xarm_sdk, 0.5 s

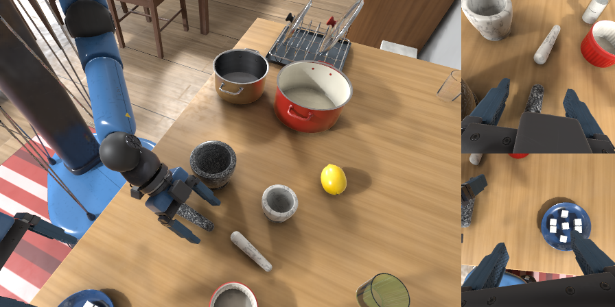R 573 -260 899, 40 21 -89, 43 -90 -2, 94. L 677 -15 797, 71 16 -68, 22 -98 0, 84. Camera 851 -164 1360, -34 47 -81, 79 61 2
right.set_servo_cartesian([573.5, -259.9, 899.2, -178.6, -27.1, 25.0])
right.set_gripper_position(850)
left.set_servo_cartesian([677.2, -15.1, 797.1, -179.8, -46.8, 12.5])
left.set_gripper_position(763)

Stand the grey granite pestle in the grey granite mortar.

right.set_servo_cartesian([573.3, -259.9, 899.2, -178.6, -27.1, 25.0])
left.set_servo_cartesian([684.0, -13.2, 781.9, -180.0, -46.7, 12.6])
left.set_gripper_position(561)
